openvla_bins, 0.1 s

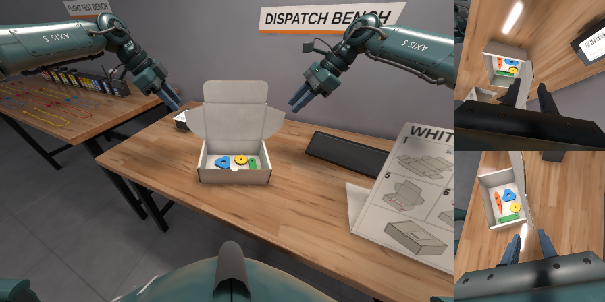R 218 -149 490, -47 58 67, 9 -72 68, 36. L -167 -156 491, 49 56 67, -7 -74 67, 36. Base. Head 1 40. Camera 1214, 0 -76 -64

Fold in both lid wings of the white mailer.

123 133 136 124 127 127 60 134 134 136 124 129 129 60 128 128 128 128 128
